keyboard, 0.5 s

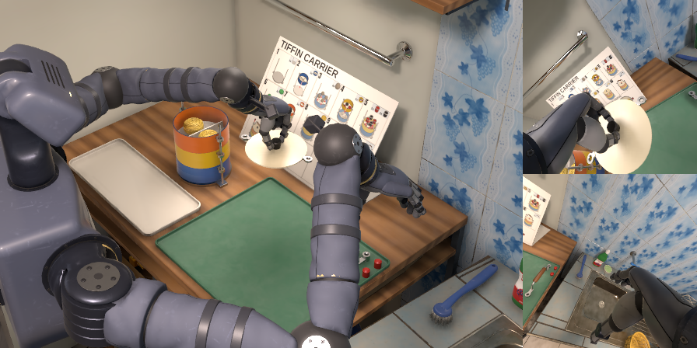R 193 940 1050, 0 100 0, 88 0 47, 96, tips 15 -12 123, 21 106 124, 4 106 125, -13 107 122, -28 104 102. L 22 1086 1465, 3 100 3, -74 4 -67, 9, tips 15 -29 124, 16 -61 125, 6 -45 63, -10 -42 56, -22 -42 51. Base. Camera 1332, -1 63 78, 100 1 0

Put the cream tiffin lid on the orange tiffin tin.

L> a81 w88 e10 x9
